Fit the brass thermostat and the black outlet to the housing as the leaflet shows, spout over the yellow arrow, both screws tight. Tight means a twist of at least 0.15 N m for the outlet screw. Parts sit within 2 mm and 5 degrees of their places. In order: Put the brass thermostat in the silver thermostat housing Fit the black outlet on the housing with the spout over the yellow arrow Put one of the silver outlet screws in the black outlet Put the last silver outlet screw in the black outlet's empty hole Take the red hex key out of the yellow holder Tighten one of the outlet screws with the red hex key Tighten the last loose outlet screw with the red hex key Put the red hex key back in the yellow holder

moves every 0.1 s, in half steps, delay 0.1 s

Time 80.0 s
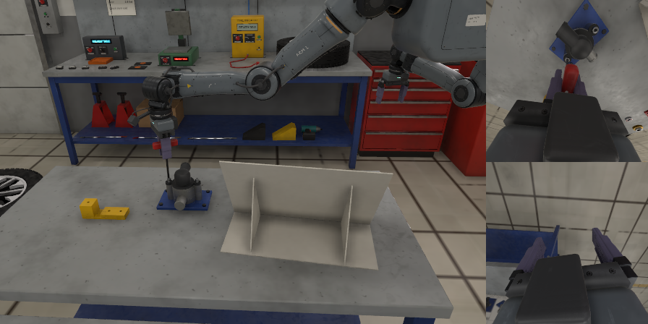C528 R656631632497600509598502518093e686593543 L436631510499600500546500411021e515572507

hold
hold
hold
hold
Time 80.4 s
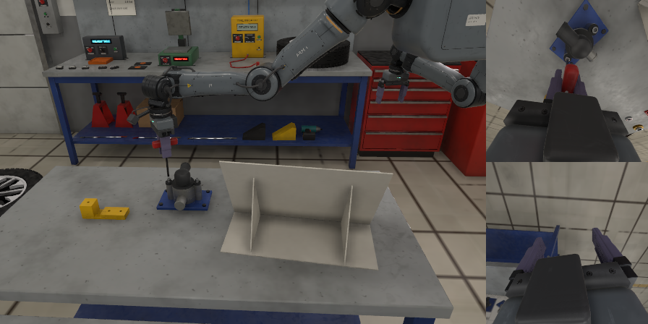C528 R656631632497600509598502518093e686593543 L436631510499600500546500411021e515572507

L500506500
L500512500501500498500
L502514501
L500510500
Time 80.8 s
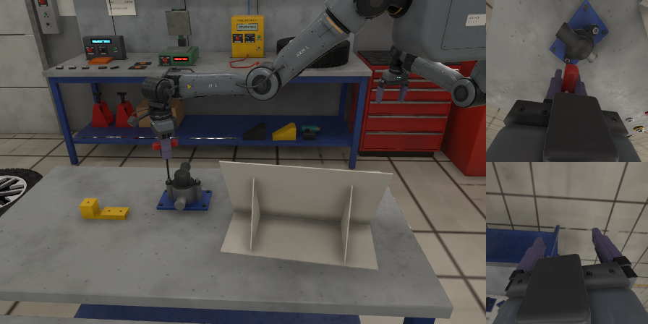C528 R656631632497600509598502518093e686593543 L436632511500600500546500411021e515572508

L500506500
hold
hold
L500500500500548500500
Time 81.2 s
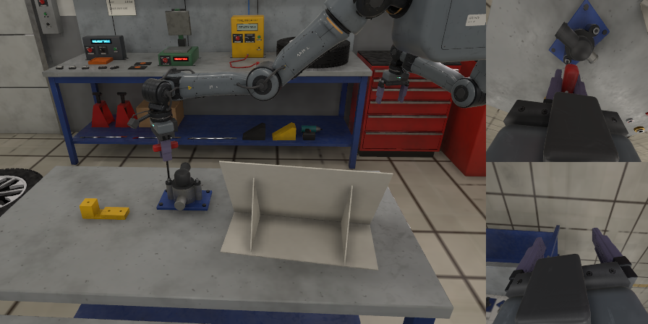C528 R656631632497600509598502518093e686593543 L436634510500600500546500411021e515572509

L500500500500598500500
L502500501500614500500
L502500501500614500500
L502500501500616500500
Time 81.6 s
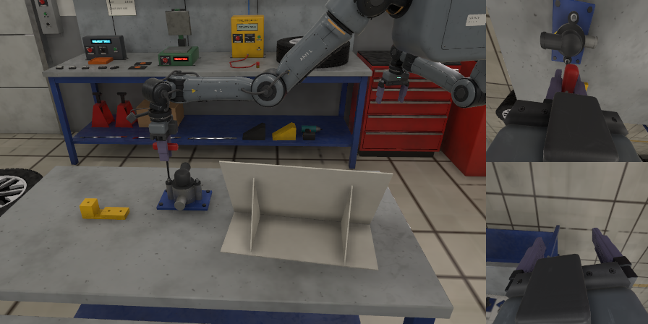C528 R656631632497600509598502518093e686593543 L436634511500600500489500401021e518576505

L501500498500616500500
L501500498500614500500
L501500498500614500500
L501500498500616500500
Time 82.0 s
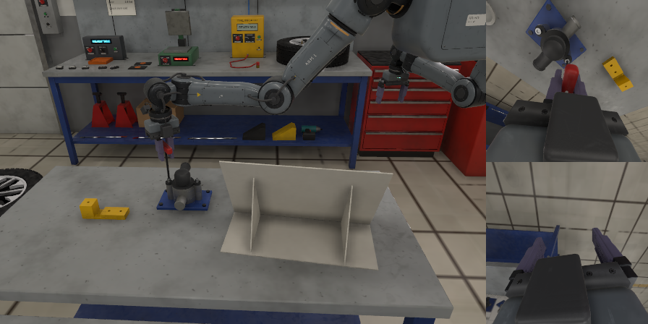C528 R656631632497600509598502518093e686593543 L436634511500600500417500445021e523580502

L501500498500614500500
L501500498497614501500
L501500498497614501500
L501500498498614499500
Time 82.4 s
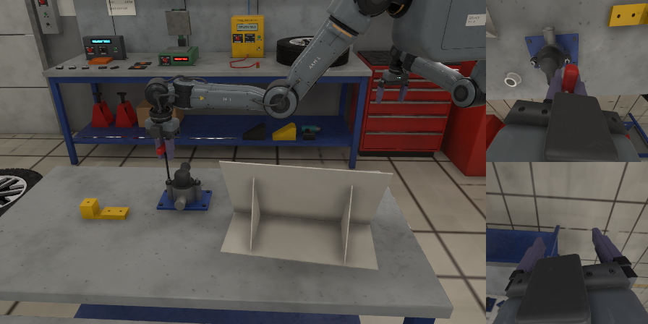C528 R656631632497600509598502518093e686593543 L436634511499600500408499540021e526583500

L499500497498614499500
L499500497498614499500
L499500497500614500500
L499500497500614500500
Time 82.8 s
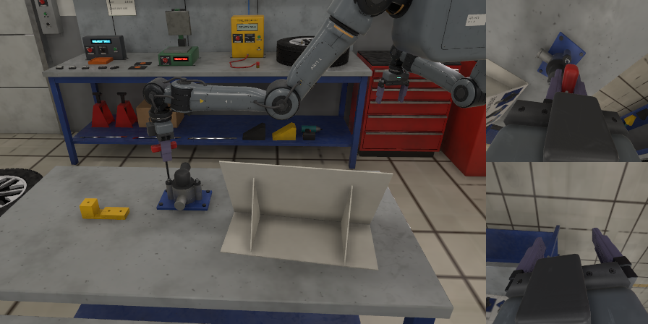C528 R656631632497600509598502518093e686593543 L436634510500600500462500593021e526583499

L498500499497614501500e483488494
L498500499497614501500
L498500499500614500500
L498500499500614500500
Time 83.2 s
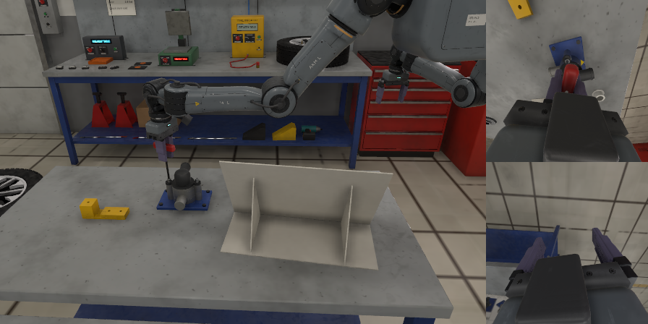C528 R656631632497600509598502518093e686593543 L436634510500600500547500588021e523581499

L498500499497614501500
L498500499499614502500
L498500499499614502500
L500500500499614502500
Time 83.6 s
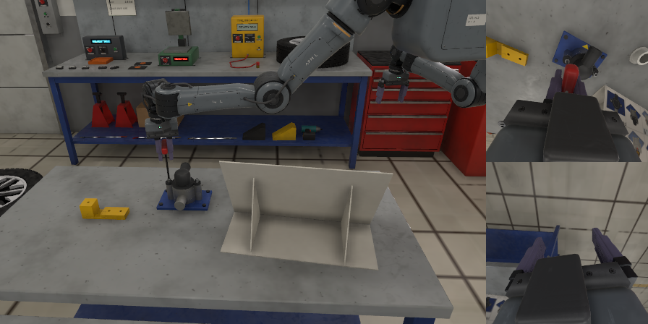C528 R656631632497600509598502518093e686593543 L436634510500600501600500509021e518577497

L500500500499616502500e475476483
L500500500498614499500e487486491
L500500500498614499500e496496498
L500500500499616502500e500500500
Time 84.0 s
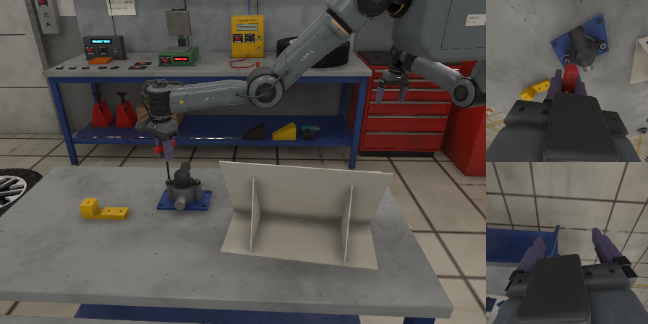C528 R656631632497600509598502518093e686593543 L436634510500600500570500429021e514572493

L500500500500616500500e498500499
L500500500500614500500e499500502
L500500500500614500500e500500500
L500500500500614500500e498498499
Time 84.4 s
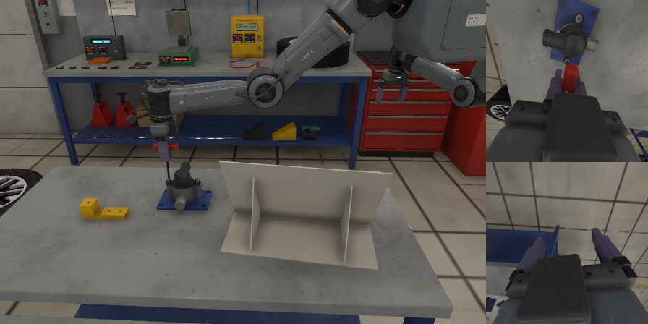C528 R656631632497600509598502518093e686594543 L436634511500600500490500401021e513572493

L500500500500606500500
L500500500500566500500
L501500498500524500500
hold
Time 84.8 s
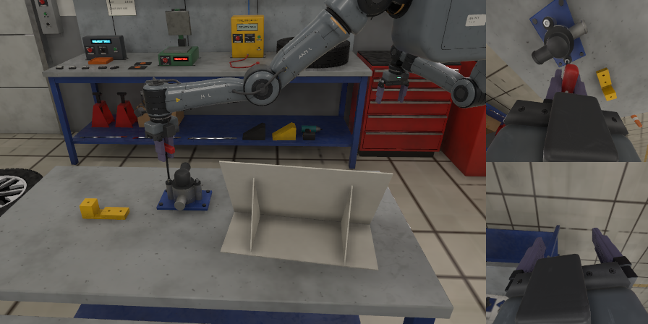C528 R656631632497600509598502518093e686593543 L436634511500600501434501425021e511570492

hold
L500494500e504504509
L500488500498492499500e511510519
L500488500498450499500e520520526
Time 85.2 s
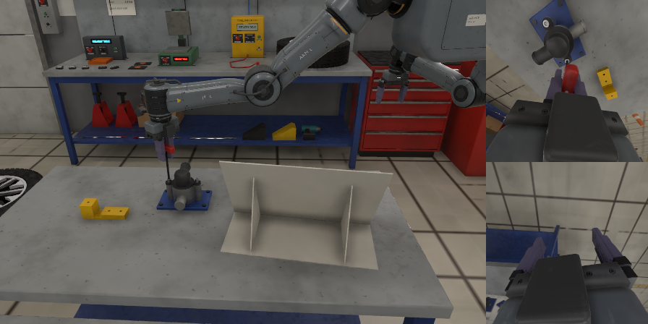C528 R656631632497600509598502518093e686593543 L436634510500600501434500425021e512570492

L500496500500406500500e528530523
L502500501500388500500
L499500502497386501500
L497500501497386501500
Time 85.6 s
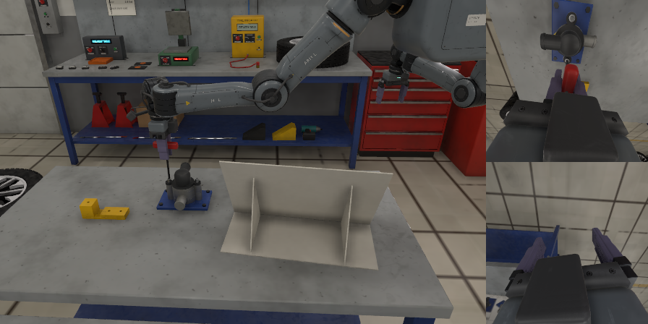C528 R656631632497600509598502518093e686593543 L436632510501600500497500400021e517576497

L499500502500386500500
L500500500500386500500
L500500500499386502500
L500500500499386502500
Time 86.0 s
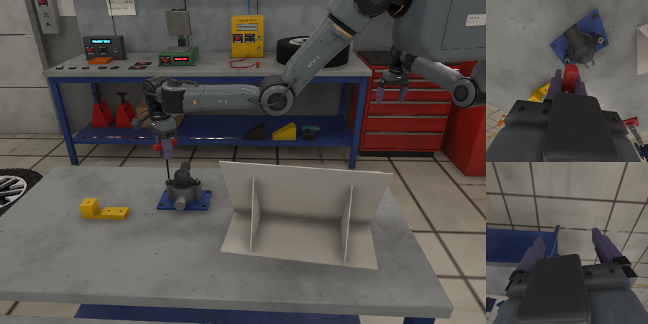C528 R656631632497600509598502518093e686593543 L436632511501600500575500434021e522580499

L500500500500386500500
L499500502500386500500
L500498500498386499500
L500500500500386500500
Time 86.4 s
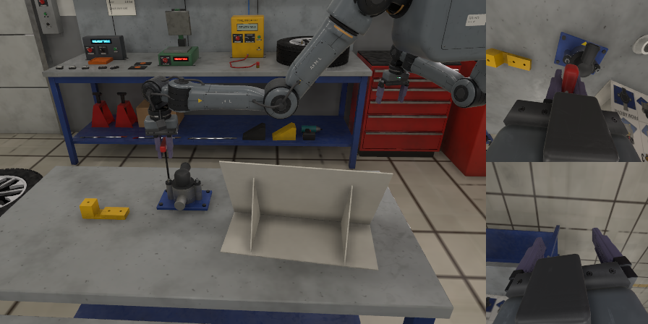C528 R656631632497600509598502518093e686593543 L436633511500600500599500516021e525582500

L500500500500386500500
L500500500500388500500
L500500500500388500500
L500500500498386499500
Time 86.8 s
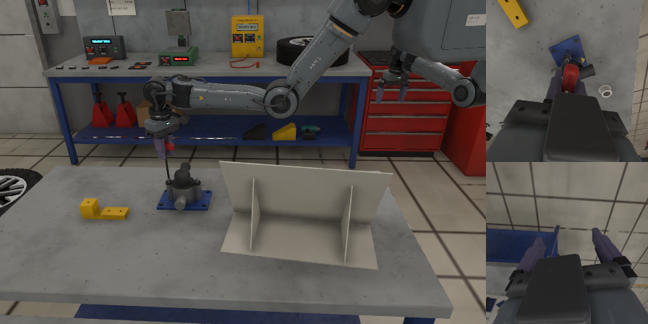C528 R656631632497600509598502518093e686593543 L436633511500600500551500586021e526583500

L500500500498386499500
L498498499500386500500
L500498500500386500500
L499500502500386500500
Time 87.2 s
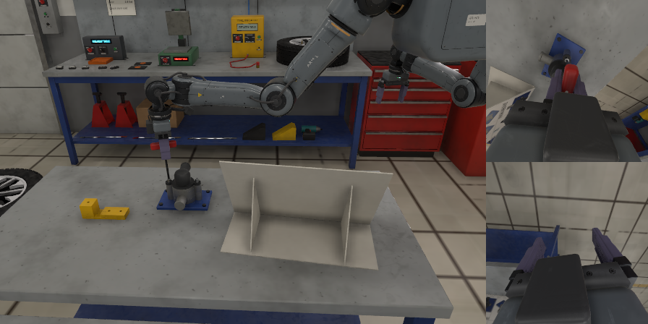C528 R656631632497600509598502518093e686593543 L436633511500600500466500594021e524581500

L499500502500386500500
L498498499500386500500
L500500500500386500500
L500500500498386499500
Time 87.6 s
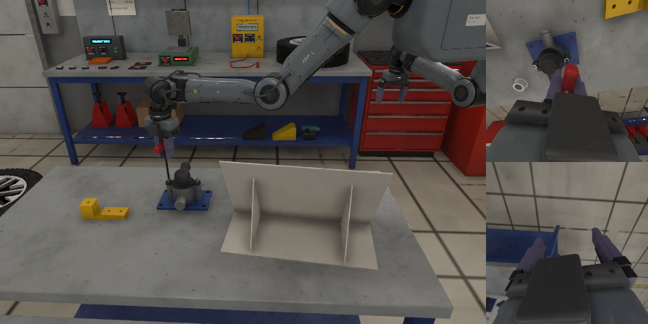C528 R656631632497600509598502518093e686593543 L436633511500600500410500544021e520578503

L500500500498386499500
L498498499500386500500e482480518
L500498500500386500500e495494506
L500500500500386500500e500498500
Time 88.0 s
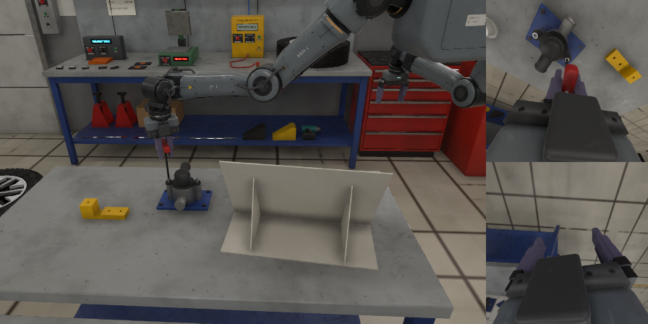C528 R656631632497600509598502518093e686593543 L436633511500600500414500449021e515573507

L500500500500386500500e499498502
L500500500500386500500e500500500
L500500500500386500500e501500498
L500502500500384500500e497496505
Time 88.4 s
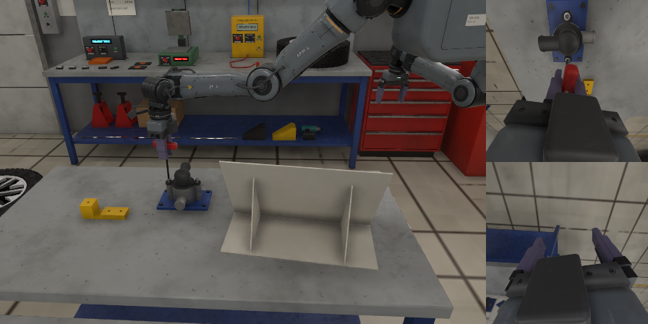C528 R656631632497600509598502518093e686593543 L436633511500600500484500401021e515572507

L500502500500392500500e493492510
L500506500500434500500
L500510500
hold
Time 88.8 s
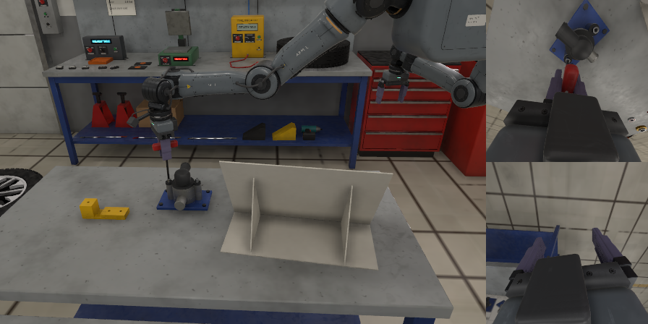C528 R656631632497600509598502518093e686594543 L436633511500600500545500411021e514571509

L502510501500500500500
hold
hold
L504494500
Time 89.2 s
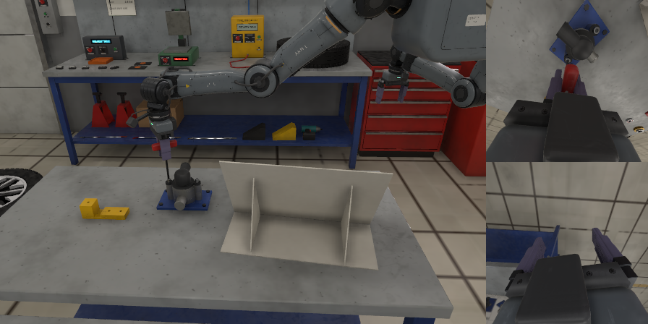C528 R655631632497600509598502518093e686593543 L435633511501600500546500411022e513570510

L504482500e504508484
hold
L498498499
hold
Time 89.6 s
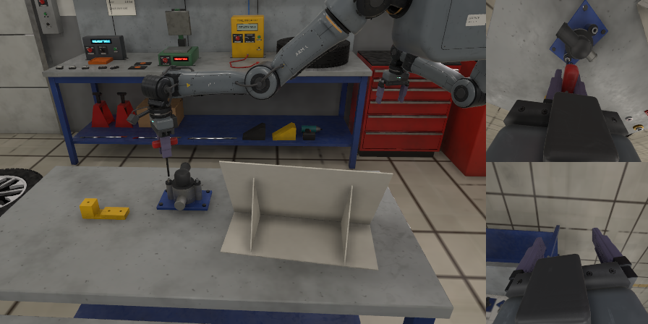C528 R656631632497600509598502518093e686593543 L436631511500600500546500411022e514571507

hold
hold
L500506500
L501512498499500502500
L501514498
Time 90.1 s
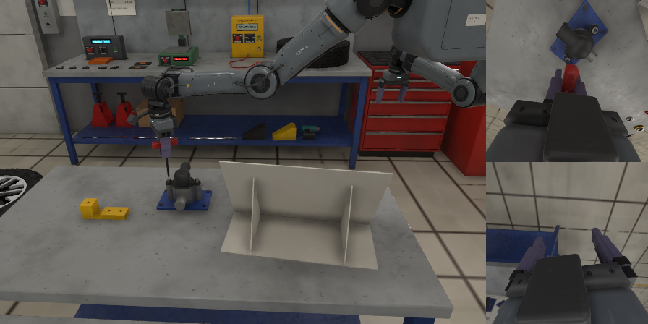C528 R656631632497600509598502518093e686593543 L436632511500600500546500411021e514571508

L500512500
L499506502
L500502500
hold
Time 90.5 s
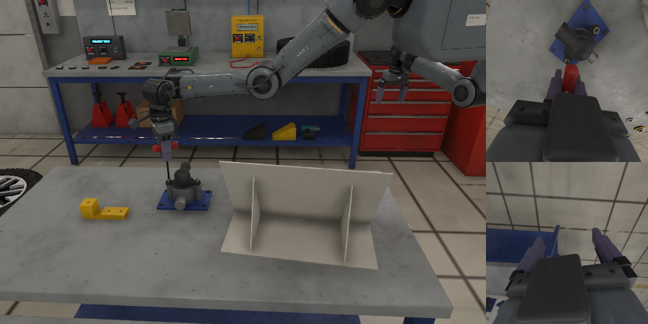C528 R656631632497600509598502518093e686593543 L436634511500600500546500411021e515571509

hold
L500500500500548500500
L500500500500598500500
L502500501500614500500
L502500501500614500500
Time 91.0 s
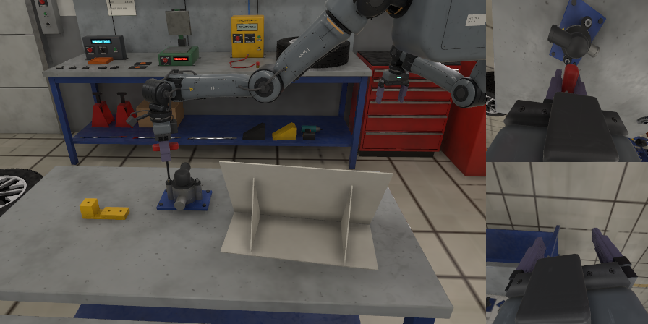C528 R656631632497600509598502518093e686593543 L436634511500600500511500401022e517574507

L502500501500616500500
L502500501500616500500
L502500501500614500500
L502500501500614500500
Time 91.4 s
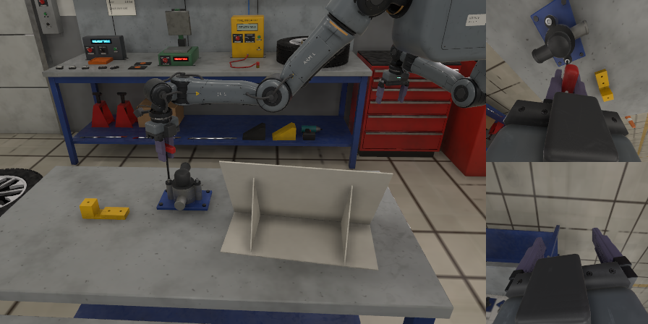C528 R656631632497600509598502518093e686593543 L436634511499600500430500428021e522579503

L503500499498614499500
L501500498498614499500
L501500498501614498500
L501500498500614500500
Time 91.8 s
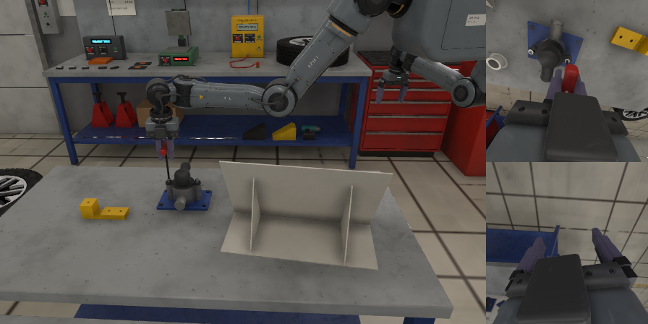C528 R656631632497600509598502518093e686593543 L436634511499600500400499508021e525582500

L501500498498614499500
L501500498498614499500
L501500498498614499500
L501500498498614499500
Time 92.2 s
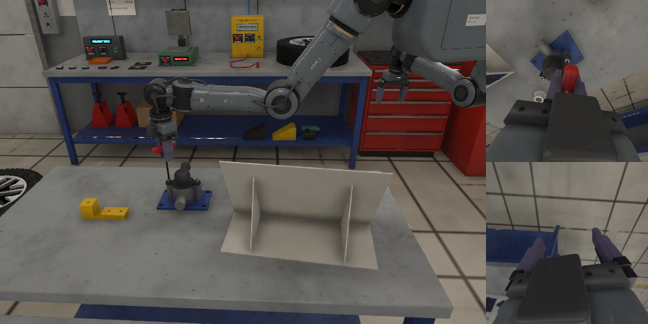C528 R656631632497600509598502518093e686593543 L436634510500600500435500576021e526583500

L499500497498614499500
L498500499498614499500e482488495
L498500499498614499500
L498500499500614500500
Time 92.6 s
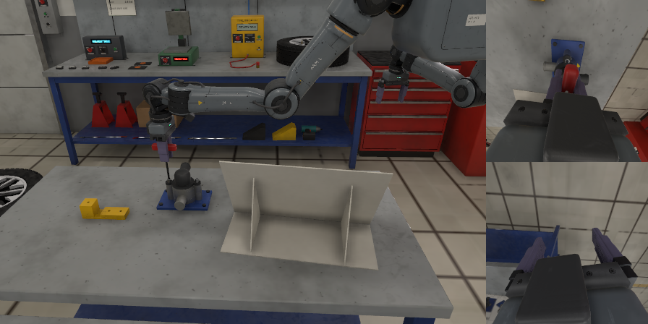C528 R656631632497600509598502518093e686593543 L436634510500600500528500596021e525582499

L498500499500612500500
L498500499500614500500
L498500499497614501500
L497500501499614502500
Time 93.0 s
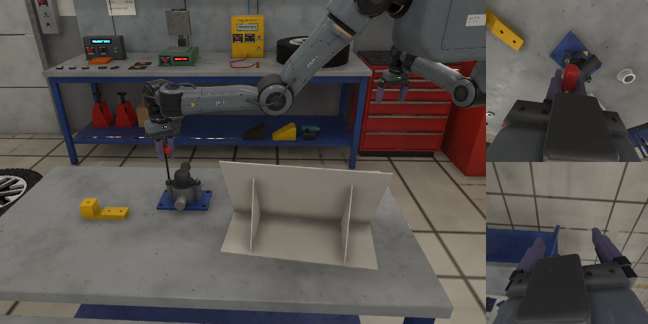C528 R656631632497600509598502518093e686593543 L436634510500600501592499540021e520578497

L497500501500614500500e467468476
L499500502500614500500e472472479
L500500500499614502500e488488489
L500500500499614502500e497500496
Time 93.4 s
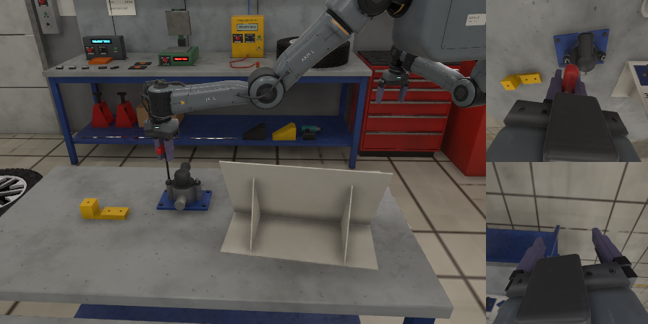C528 R656631632497600509598502518093e686593543 L436635510500600500589500455021e514572493

L500500500500614500500e500500500
L499500502500614500500e502500501
L502500501500614500500e502500501
L502500501500616500500e502502501
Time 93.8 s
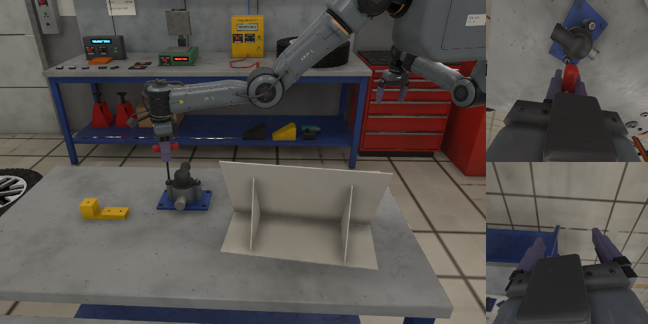C528 R656631632497600509598502518093e686593543 L436635511500600500522500402021e513572493

L502500501500616500500e499500502
L502500501500606500500e489490495
L500500500501566498500
hold
